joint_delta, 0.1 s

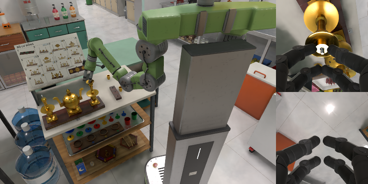R joints 44 -17 57 88 120 154 8, 388 -465 205, 22 -10 -97, 42 91 0, 3, tips 19 -10 146, 18 10 146, -18 10 147, -18 -10 147. L joints 40 -3 54 76 103 147 66, 394 553 232, 0 36 -93, -100 9 3, 15, tips 18 15 146, 18 -16 147, -18 -6 144, -18 6 144. Torso joints 767. Base. Camera -675 404 901, 78 -14 -61, -20 -98 -3

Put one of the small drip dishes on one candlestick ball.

R500500500500500500500501t500500500i500500500m500500500r500500500 L500500499501501499501485t500493498i501511496m500505498r500495498 B500500500
